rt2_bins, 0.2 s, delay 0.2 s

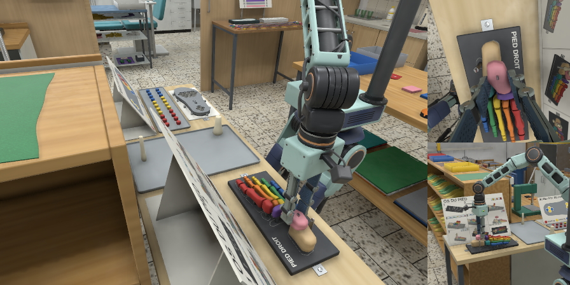R 429 398 950, 0 0 -100, 99 12 0, 33. Base. Camera 764 697 1389, -34 -76 -55, -92 39 3

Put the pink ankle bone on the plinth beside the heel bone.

0 128 128 127 128 128 128 254 128 128 128
